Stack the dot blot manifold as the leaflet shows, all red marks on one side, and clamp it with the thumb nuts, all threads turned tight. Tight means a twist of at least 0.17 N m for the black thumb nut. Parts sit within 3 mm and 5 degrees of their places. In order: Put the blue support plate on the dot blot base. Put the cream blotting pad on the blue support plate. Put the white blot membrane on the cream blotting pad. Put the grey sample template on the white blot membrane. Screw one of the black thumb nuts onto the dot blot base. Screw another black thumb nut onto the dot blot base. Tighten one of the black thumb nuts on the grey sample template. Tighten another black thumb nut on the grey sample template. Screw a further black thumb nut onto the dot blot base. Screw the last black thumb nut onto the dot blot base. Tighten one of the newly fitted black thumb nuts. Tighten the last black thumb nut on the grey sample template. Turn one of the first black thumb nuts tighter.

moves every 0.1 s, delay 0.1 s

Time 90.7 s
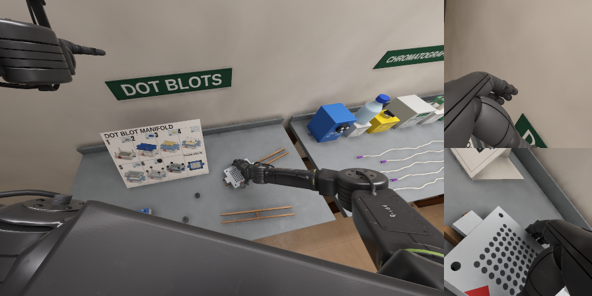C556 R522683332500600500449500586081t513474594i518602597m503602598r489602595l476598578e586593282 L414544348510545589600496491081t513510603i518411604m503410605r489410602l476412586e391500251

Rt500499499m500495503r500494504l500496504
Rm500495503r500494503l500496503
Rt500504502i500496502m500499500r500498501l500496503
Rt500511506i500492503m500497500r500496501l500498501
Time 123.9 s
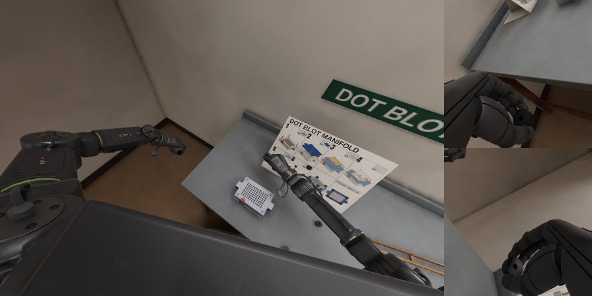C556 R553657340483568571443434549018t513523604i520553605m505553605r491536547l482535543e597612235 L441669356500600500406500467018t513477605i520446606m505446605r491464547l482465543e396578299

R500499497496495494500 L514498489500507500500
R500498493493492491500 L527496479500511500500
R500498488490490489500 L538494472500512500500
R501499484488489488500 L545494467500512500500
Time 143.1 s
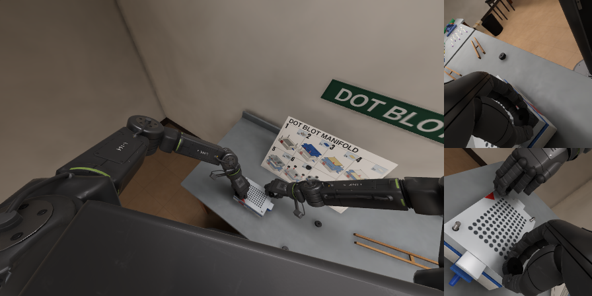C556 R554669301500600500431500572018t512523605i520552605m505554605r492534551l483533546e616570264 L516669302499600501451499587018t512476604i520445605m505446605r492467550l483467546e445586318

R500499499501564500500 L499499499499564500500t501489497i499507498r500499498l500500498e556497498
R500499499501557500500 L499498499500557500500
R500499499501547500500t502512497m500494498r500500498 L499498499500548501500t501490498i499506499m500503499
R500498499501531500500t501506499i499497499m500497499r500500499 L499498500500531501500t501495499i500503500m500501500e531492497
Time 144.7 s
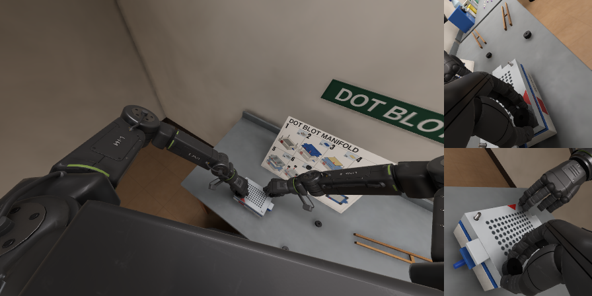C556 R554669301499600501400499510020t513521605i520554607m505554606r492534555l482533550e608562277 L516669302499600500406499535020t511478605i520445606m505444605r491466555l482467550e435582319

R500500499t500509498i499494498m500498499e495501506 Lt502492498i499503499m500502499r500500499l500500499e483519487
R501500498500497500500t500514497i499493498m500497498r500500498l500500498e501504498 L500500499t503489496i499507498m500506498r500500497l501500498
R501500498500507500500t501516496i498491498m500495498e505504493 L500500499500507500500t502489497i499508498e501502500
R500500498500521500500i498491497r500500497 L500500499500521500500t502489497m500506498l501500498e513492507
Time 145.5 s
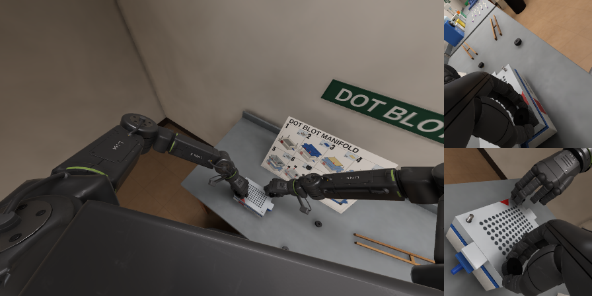C556 R554669301500600500414500551017t511523605i520552606m506553605r492534551l483533547e613566270 L516669302499600502429498570018t514475604i520445606m505445605r492466551l483467546e439585318

R500499499500565500500r499500498l500500498 L499499498498566500500t499489497m500505499r500500498
R501499498500564500500 L499499499499565500500r500499498l500500498
R501499498500560500500t505515496i499493498m499496498r500500498l500500498 L499499499499560500500i499506498r500499498e554498496
R500499498501552500500 L499499499500552501500l500499499
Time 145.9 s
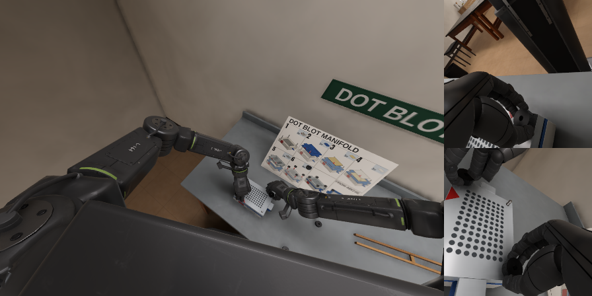C556 R554669301500600499472501596017t512523605i520553606m505553605r492534549l482533545e616579256 L516669302501600500497500600018t513476604i521446606m506445605r492465549l482467544e456586318

R499499498501539500500 L499499499500539501500e540490497
R499499499501523500500i498491497m500495498r500501499l500501499 L499499499501523501500
Lr500499499l500499499
L499499499501503500500
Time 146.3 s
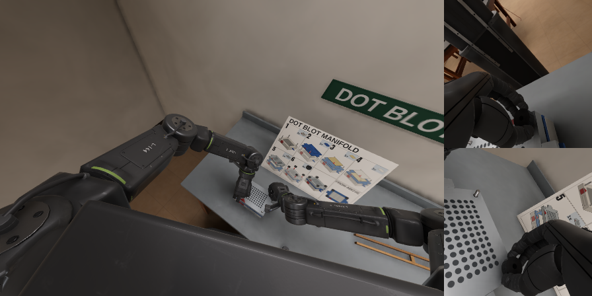C556 R554669301499600500507500600017t514524605i521554606m505553605r492534548l482534543e614585255 L516669302500600500532500595018t513476604i521446605m506445605r492465548l482466543e466583317

Lt499492498i499504499m500503499
Rt502513497i498490497r499501499l500501499
hold
hold
R498499499 L498499499
hold
R498498499
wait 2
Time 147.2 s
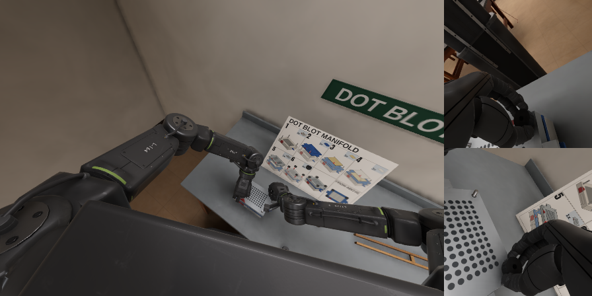C556 R554669301499600500507500600017t514524605i520553606m505553605r491535547l482535543e613585255 L516669302500600500532500595018t513476604i520446606m506445605r492464547l482465543e466583317

R498499499500499499500t501508498i499494498m500497499 L498499499500499500500t499495499i499503499m500502499
R498499499500495499500t500501500i500499500m500499500 L498500499500495500500t500499500i500501500m500501500
R498499500500477499500t500499500i500501500m500501500e507485502 L498500499500477500500t500501500i500499500m500499500
R498499500500456500500t500499500i500502500m500502500 L498500499500456500500t500501500i500498500m500498500
R498499500500440500500t500498500i500502500m500502500e512463510 L498500499500440500500t500502500i500497500m500497500
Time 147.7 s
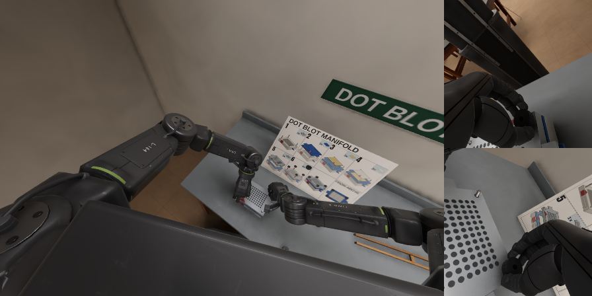C556 R554669301500600500493500600020t513522605i521554606m505555605r491535547l482535543e615582256 L516669302500600501519499598021t513478605i521445606m506444605r492464547l482465543e460584318

R498499499500433500500t500498500i500503500m500503500 L498499499500433499500t501502500i500497500m500497500
R499499499500431500500t499493500i500508500m500507500r500500501l500499502 L499499499500431499500t501505500i500494500m500495500r500500501l500501502
R500499500500433500500t498503499i499495499m501497500r500498508l500498508 L499499500500432499500t500496500i499504500m500504500r500502508l501502508
R502498501500440500500t499504499i499492499 L499499500500440499500t500494500i499506500r500502508l501502507
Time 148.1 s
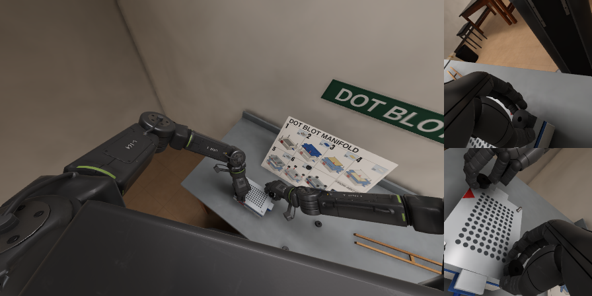C556 R553669301500600501425500566029t514518605i521560606m505559605r491535548l482534544e615569266 L516669302499600501445498583029t513481605i520440606m506440605r492464548l482466544e444582320

R502498501499449500500t499504499i499492499m500495500e475474545 L499499499499449498500e479488503
R502498500499455499500i500494500m500494500 L500498497499456498500t500495500i500501500m500500499e471509492
R501499500499466499500i500495500m500494500l501500500e483494522 L500498498499466498500t500498499i500504499m499503499
R500500500499479499500t498501500i500499500 L500498499500479498500t501492497i499506498m499505498r500500499l500500499
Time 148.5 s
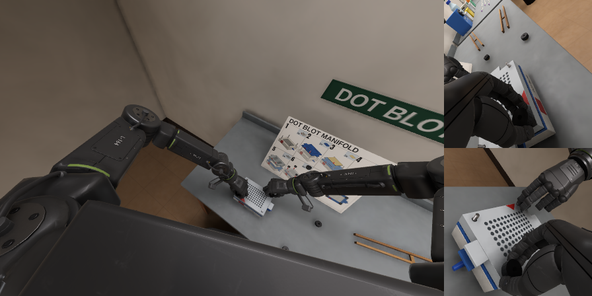C556 R554669301499600501401499511020t514520605i520552606m505553606r491533555l482533550e607562278 L516669302499600500407499537020t512477605i520445606m506443605r492466555l482467550e434583318

R500500500499492499500t500504500i499496499m500499499 Lt501488496i499508498m499507498r500500497l500500498e487515490
R501500499500500499500t501510498i499495498m500498498r500501499l500500499 L500500499501500500500t501488497m500508498
R501500499500512500500t501512498i499493498m500497498r500500497l500500498 L500500499500512500500t501490498m500507498l501500498e507495504
R501500499500526500500l501500498 L500500500500526501500t501493498i499505498m500505498r500500498l501499498e520486511
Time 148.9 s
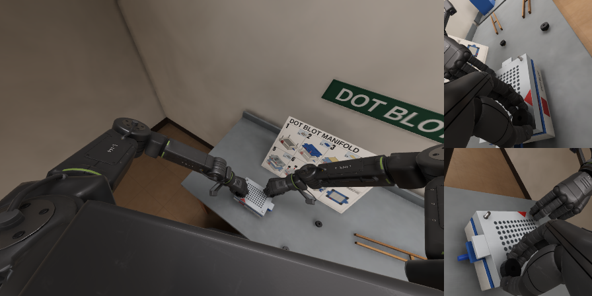C556 R554668301500600500400500500018t513521605i520552606m506551605r491534554l482533550e607562279 L516669302500600500403500526017t512475604i520446606m505445605r492466553l482467548e432586316

R500500499500542500500t501511497i499492497m499495498r500500498l501500498 L499500500501541501500t500492498r500500498
R500500499501554500500t502512497i498492497r500500498l501501498 L500499500500553500500t500491497i499506498m500505498r500500498l500500498
R499500499501561500500t503512497r500500498 L500499499499562499500t499490497i499508498m500506498r500500498l500500498
R500500499500565500500t504512497r500500498l500500498 L500499498498566499500t499489497r500500498
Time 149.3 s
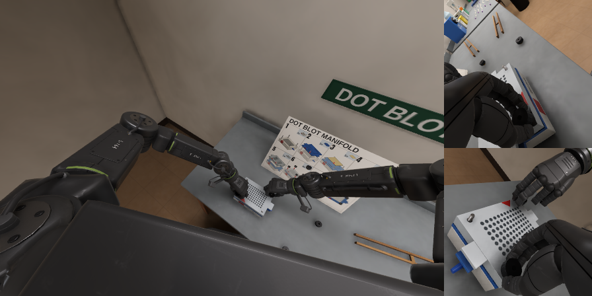C556 R554669301500600500412500548017t511521605i520551606m505551605r492534552l482533547e614566269 L516669302498600501426498568017t514475604i520445605m505444605r492466551l482467546e441584319

R500499499500565500500t505513497r500500498l500500498 L500499498499566499500r500499498l500499498
R500499498500565500500r500500498 L500499498499565500500e557498497
R500499497501558500500 L499499499499558500500i499506498
R499499497501549500500t505512497l500500499 L499498499500549501500t499489497r500499499
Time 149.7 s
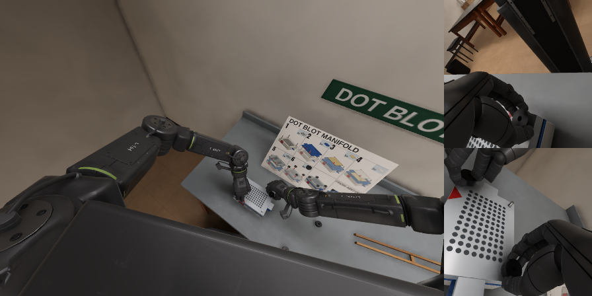C556 R554669301500600499469501595017t512521605i520551605m505551605r492534549l482534545e616579258 L516669302500600500494500600017t513476604i520447605m505445605r492466548l482466544e458585318

R498499498501534500500t502505499i500496499m500498499 L499498498500534501500t500494498i499503499m500502499
R498499498501517500500t499499500i500499500m500499500r500500501l500500501 Lt501500500i500499500m500499500r500501500
R498499498501492500500t499498500i499500500m500501500l500500501 L499498498500492500500t500501500i500499500r500501501
R498499498500466500500t500498500i499501500m500501500 L499499499500466500500t500501500i500498500m500498500
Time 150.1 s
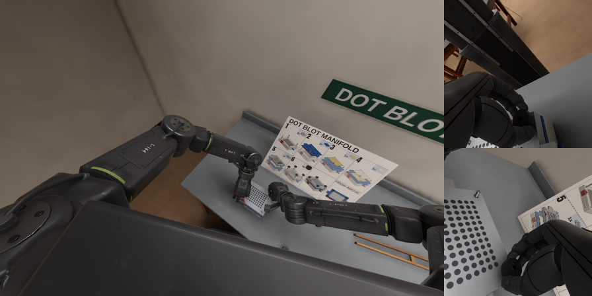C556 R554669301500600500505500600019t511521605i520553606m505552606r492533549l482534545e614584256 L516669302500600500531500595020t514477605i520446605m505445605r492466548l482466543e464585317

R498499499500446500500t500497500i500501499m500502499e512469505 L499499499500446500500t499501500i500498500m500497500
R498499499500436500500t500496500i500502499m500503499 L498499499500436500500t500503500i500497500m500496500
R498499499500432500500t501495500i500509499m500510499r500500502l500500501 L498499500500432500500t500505500i500494500m500495500r500500503l500501502e446495505
R498499499500431500500t501501500i500506500m501507500r500500503l501499505 L498500500500430499500t500502500i500497500m500499500l500501504
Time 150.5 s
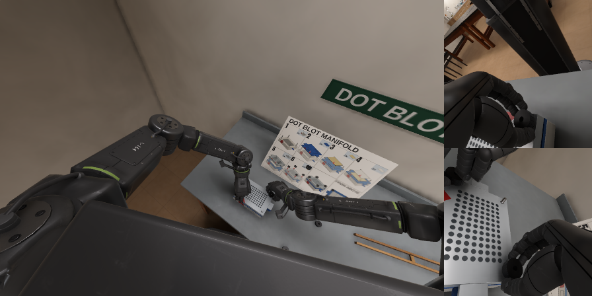C556 R553669301500600500447500585025t511517604i520555605m505555605r492533550l482534545e617573260 L516669302499600501471499596025t513480605i520443605m505441605r492466549l482466544e448585319

R500498500500436500500t501507500i500496500m501497500r500500505 L499500500500435499500t500493500i500505500m500505500r499500506l500501506
R502498501499444500500i500496500m500496500 L499499499500443499500t500493500i500505500m500505500e474485504
R502498500499451499500t500504500i500495500m500495500e475482539 L499498497499451498500t500494500i500505500m500505500e471503494
R501499500499462499500t499500500i500495500m500496500 L500498497499462498500t500495500i499500500m500499500
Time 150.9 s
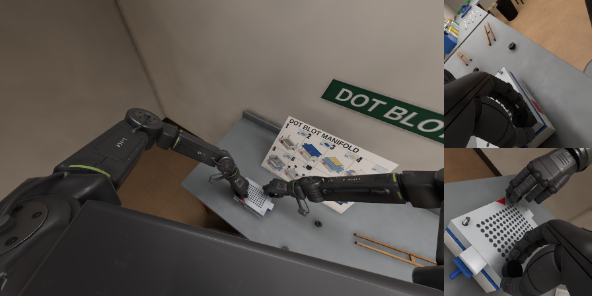C556 R554669301499600501404499527023t513521605i520556605m505556605r492533555l482533550e610562276 L516669302498600501414498551020t513476605i521443606m505443605r491466555l482467549e438581320

R500500500499476499500m500496500 L500498498500475498500t501496499i499503499m500501499e472526482
Rt499499500i500499500m500495500 Lt502491498i499504499m500503499r500500499l500500499
R499500499500498500500m500495500e500503500 L500500499501497499500t502487496i499507498m500506498r500500497l501500498e492511492
R500500499500509500500m500498500e505504493 L500500499500509500500t501492498i499505499m500505499e501502499
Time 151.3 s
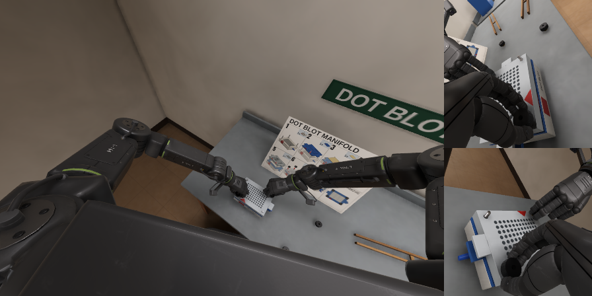C556 R554668301500600500400500499021t512519605i520553606m505552605r492533555l482533550e608562279 L516669302500600500403500525019t512475605i520444605m505443605r491466555l482467549e431587315

R500500499500523500500t501507499i500496499m500499499l500500499 L500500499500523500500l501499498e512494506
R500500499500540500500t501512497i499493498m500497498r500500498l500500498 L500500499500539501500m500504499r500500498l501500498
R499500499500553500500t502513497m500495497l501500498 L500500499500553500500r500500498
R499499499501562500500t502513497r500500497l501500498 L500499498500562500500t500492498i499506499r500500498l500500498
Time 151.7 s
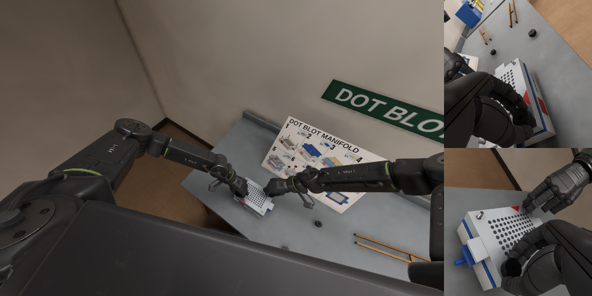C556 R554669301500600500404500529019t512521605i520552605m506552605r492533554l482533549e612564273 L516669302499600500414499551018t512475605i520445606m505444605r491466552l483467547e436586317

R499499499501566500500i499494498m499495498l501500498e520537450 L500499498499567499500t500490497i499506498r500500498l500500498
R500499498500566500500t503514497r500500498 L499499498499567500500t500489496i499506498m500504498r500500498
R501499498500565500500r500500498l500500498 L499499498499565500500t500487496r500499498l500499498
R500499498500559500500e493537482 L499499498500559500500r500499498
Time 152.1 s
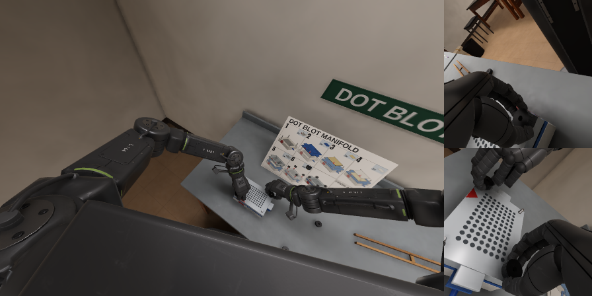C556 R554669301500600500451500587018t511521605i520551605m505552605r492533552l483533547e617576258 L516669302500600501474500597018t512476605i520446605m505445605r492466549l482467545e452587317

R499499498501550500500r500500498l500500498 L499499498500550501500i500505499e549490497
R499499498501535500500t502506499i500497499m500497499r500500499l500500499 L499499498500535501500t500494499i500502500m500502500e539487499
Rt500499500i500499500m500499500r500500501l500500501 L499498499t501500500i499500500m500500501r500501501l500501501
R498499499501495499500i500501500m500501500 L499498499500495501500t500501500i499499500m500499500
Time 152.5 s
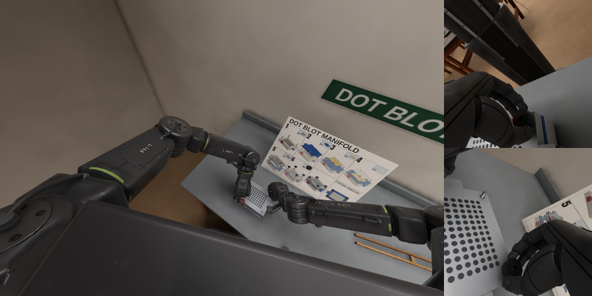C556 R554669301500600500503500600019t511521605i520552605m505553605r492533550l482533545e614585256 L516669302500600500528500596019t512477605i520446605m505445605r492465548l482466543e465584317

R498499499500468499500t500498500m500501500 L498499499501469500500t500501500i500498500m500498500
R498499499500447499500t500497500i499501500m500502500e512469505 L498499499501448500500t499502499i500498499m500497499
R499499499500436500500t500497500i500502500m500502500 L498500499501436500500t500502500i500497500m500497500
R498499499500432501500t500496500i500508500m500507500r500500501l500500501 L498500500500432500500t500505500i500495500m500496500r500500502l501500501
